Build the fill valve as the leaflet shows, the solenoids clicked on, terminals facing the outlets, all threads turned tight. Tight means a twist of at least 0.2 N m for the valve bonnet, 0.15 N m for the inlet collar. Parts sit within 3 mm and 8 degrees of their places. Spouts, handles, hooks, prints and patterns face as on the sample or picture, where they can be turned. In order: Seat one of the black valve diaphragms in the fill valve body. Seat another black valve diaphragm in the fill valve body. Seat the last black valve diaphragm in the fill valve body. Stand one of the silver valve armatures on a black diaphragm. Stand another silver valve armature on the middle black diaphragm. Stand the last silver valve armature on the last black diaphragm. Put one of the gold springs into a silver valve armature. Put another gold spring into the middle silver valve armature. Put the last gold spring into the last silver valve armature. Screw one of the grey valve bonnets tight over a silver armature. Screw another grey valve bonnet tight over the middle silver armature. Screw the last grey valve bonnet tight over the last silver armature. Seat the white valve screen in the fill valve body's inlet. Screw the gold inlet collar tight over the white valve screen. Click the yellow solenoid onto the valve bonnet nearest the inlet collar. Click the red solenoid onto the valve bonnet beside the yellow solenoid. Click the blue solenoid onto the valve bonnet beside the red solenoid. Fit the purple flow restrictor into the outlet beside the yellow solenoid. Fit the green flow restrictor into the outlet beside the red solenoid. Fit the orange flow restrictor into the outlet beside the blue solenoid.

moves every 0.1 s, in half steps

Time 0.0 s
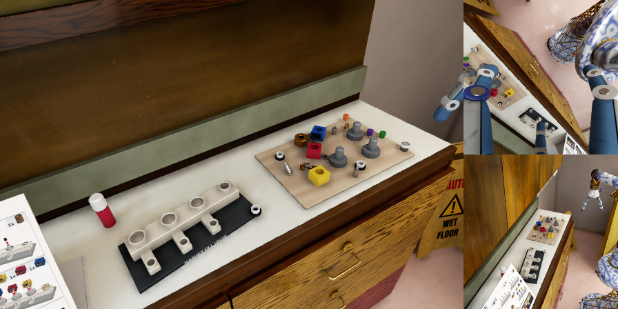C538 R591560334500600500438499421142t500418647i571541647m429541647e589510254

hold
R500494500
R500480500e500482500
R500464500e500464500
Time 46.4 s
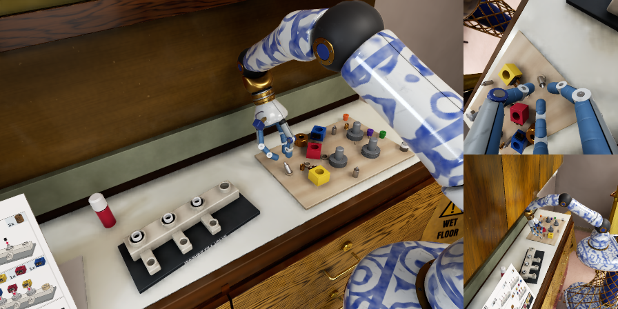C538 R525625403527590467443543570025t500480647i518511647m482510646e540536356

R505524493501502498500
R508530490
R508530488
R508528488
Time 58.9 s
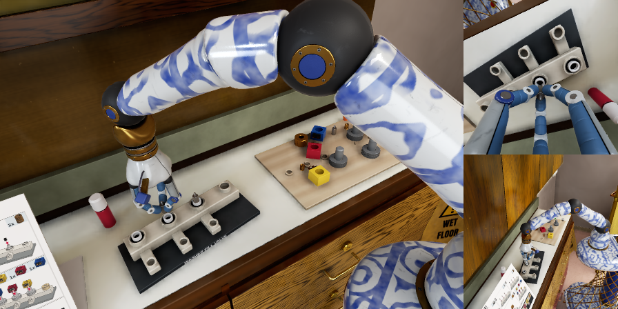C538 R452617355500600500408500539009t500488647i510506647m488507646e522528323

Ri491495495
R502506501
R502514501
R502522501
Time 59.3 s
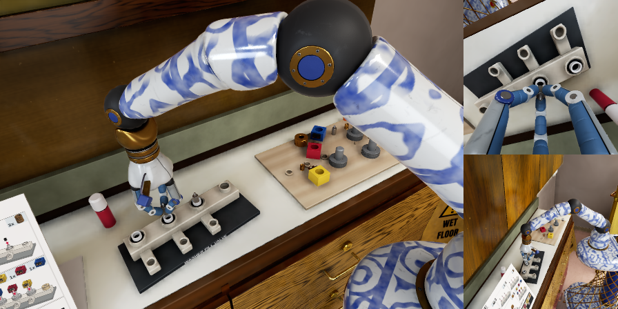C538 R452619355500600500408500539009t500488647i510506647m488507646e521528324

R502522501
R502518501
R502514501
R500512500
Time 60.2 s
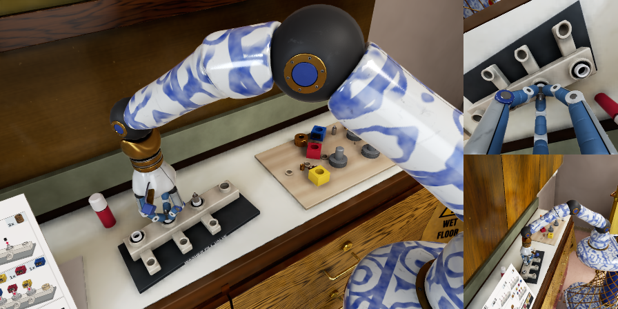C538 R452624355500600500408500539009t500488647i510506647m488507646e520530324

Rt500499500i501500500m499500500
R500500500t500499500i501501500m499501500
R500488500t500498500i502501500m498501500
R502474501t500497500i502501500m498501500
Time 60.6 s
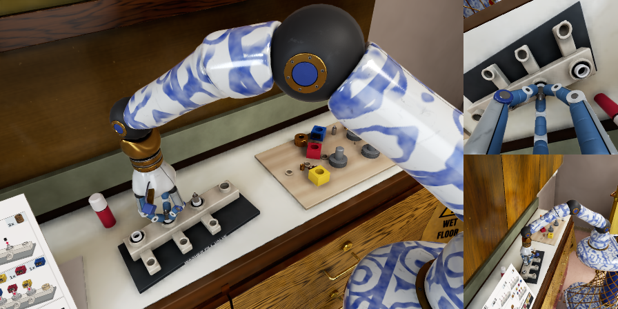C538 R452624355500600500407500538012t500486647i512507647m487508647e520529324

R506454502t500496500i503502500m497502500
R510442508500498500500t500498500m499501500
R534448525501496498500t500496500i505503500m497502500
R557462542501496498500
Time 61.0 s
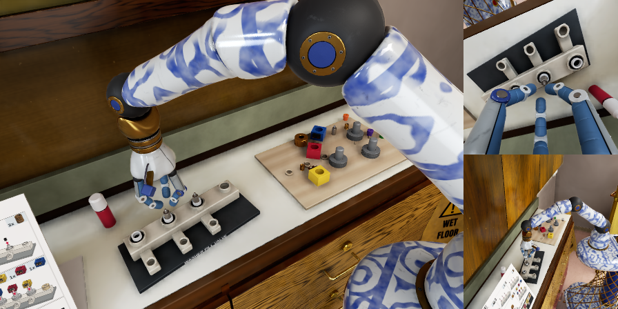C538 R456613358500600500407500536019t500482647i515509647m484509647e525524324

R576478555500494500500
R585492560498494499500
R587500561498494499500
R587502561500492500500
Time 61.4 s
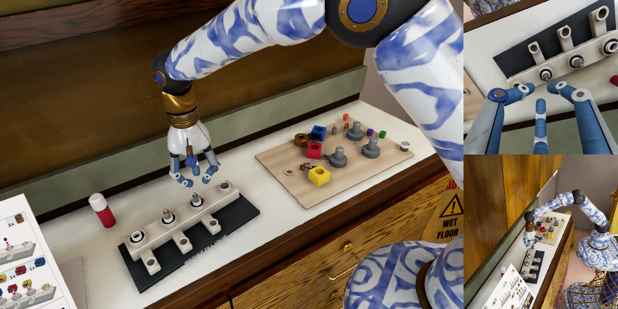C538 R473611370499600499405500532025t500480647i518511647m482510647e536517328

R589502561501490498500
R588504563501490498500
R586506563501490498500
R587504561500490500500
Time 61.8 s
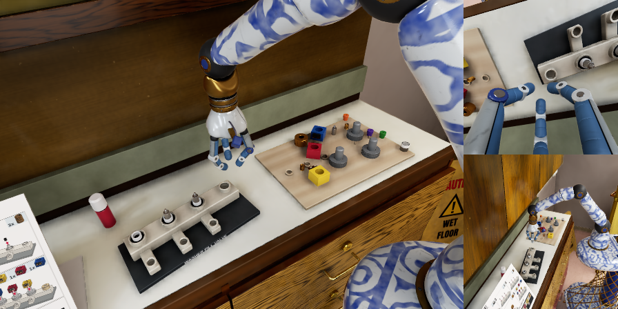C538 R492611384500600500403500525025t500480647i518511647m482510647e545513333

R589504561500490500500e530494517
R589502561501490498500e527498518
R586502563501490498500
R586504563501490498500
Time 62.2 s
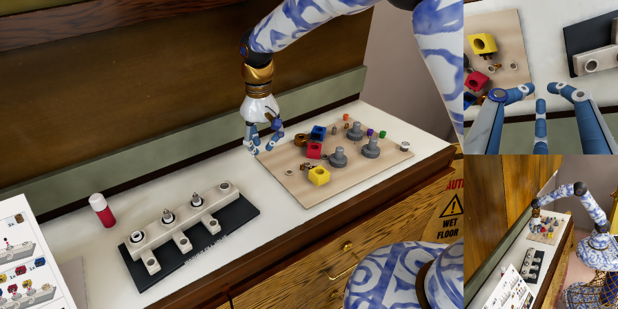C538 R512612398500600500401500517025t500480647i518511647m482510647e552512338

R587504561501490498500
R587504561500490500500
R587504561500490500500
R587504561501490498500
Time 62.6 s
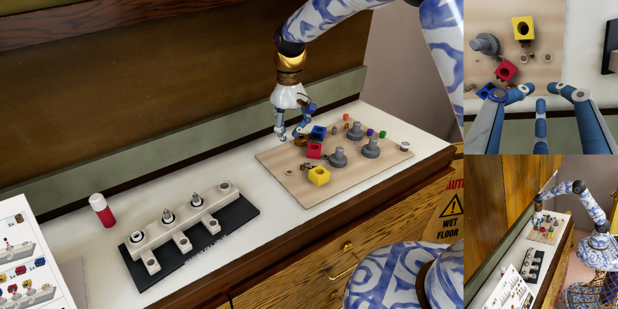C538 R529613410499600499401500510025t500480647i518511647m482510647e559514345

R587504561501490498500
R587504561502490501500
R587504561502492501500
R587506561501492498500
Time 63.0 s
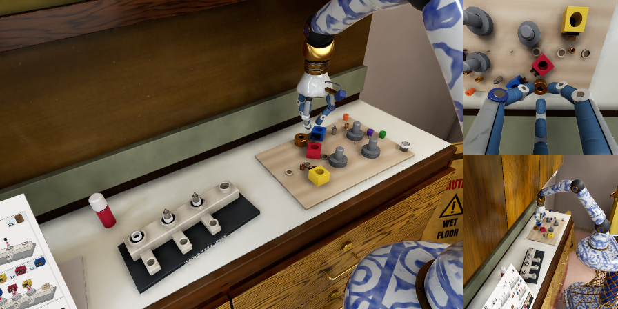C538 R550614425499600500400499502025t500480647i518511647m482510647e567518353

R585510560501492498500
R582518557500494500500
R570530548502496501500
R556540539503496499500
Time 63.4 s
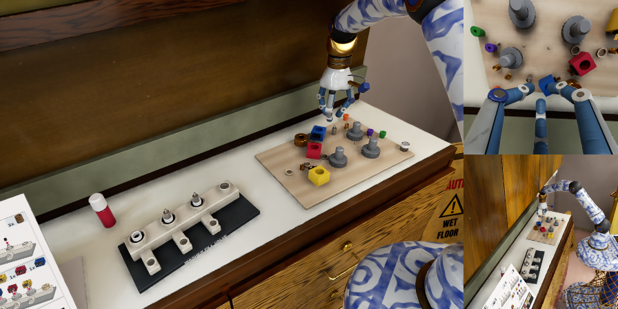C538 R567618437499600499400499497025t500480647i518511647m482510647e574526362

R534538523
R514530509500498500500
R502516501
hold
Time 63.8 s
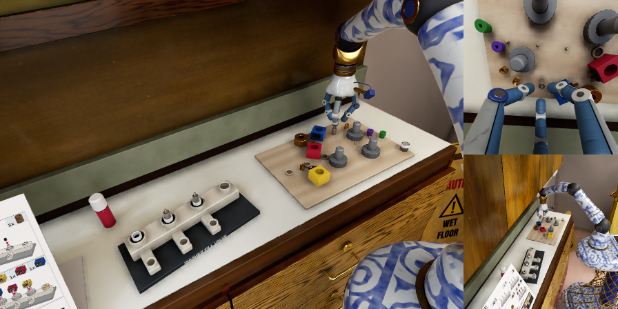C538 R572625440500600499400500495025t500480647i518511647m482510647e576530366

hold
R500500500
hold
R497510501
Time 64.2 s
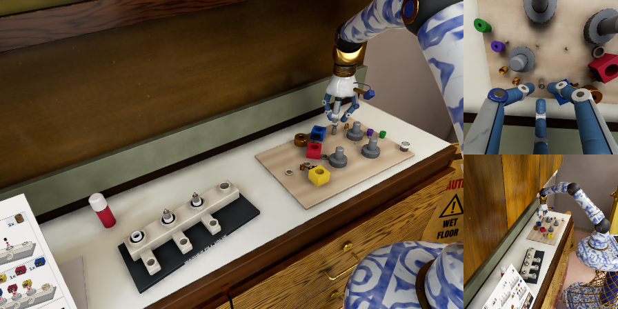C538 R572625440500600499400500495025t500480647i518511647m482510647e576530366

R497520501
R497526501502500501500
R497528501
R498526499
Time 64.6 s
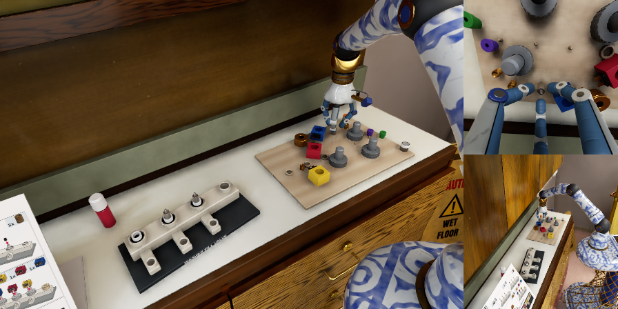C538 R571631441499600500400499495025t500480647i518511647m482510647e576532368

R500522500t500503500i497498500m503498500
R500512500t500506500i495497500m505497500
hold
Rt500506500i494497500m505497500
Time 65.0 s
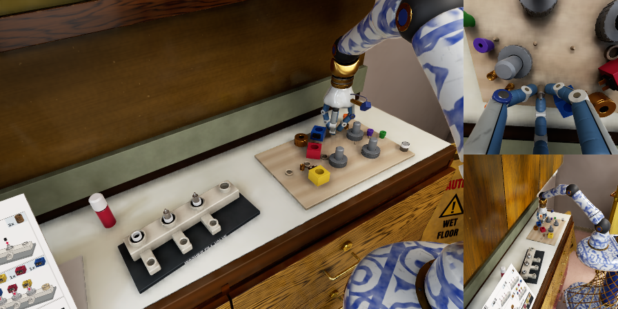C538 R571633441499600500400499495015t500485647i514508647m487508647e575534369

Rt500506500i494497500m505497500
Rt500506500i494497500m505497500
Rt500502498i496497497m503498498
R500498500t500505496i492494494m508495495
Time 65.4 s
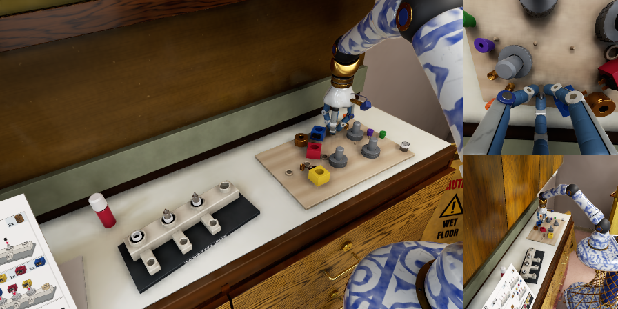C538 R571633441499600500400499495010t500487647i511507648m488507648e575534368

R500490500t500509494i487492491m512493492
R500472500t500511495m513493492
R500448500t500510495
R497430497m512494493
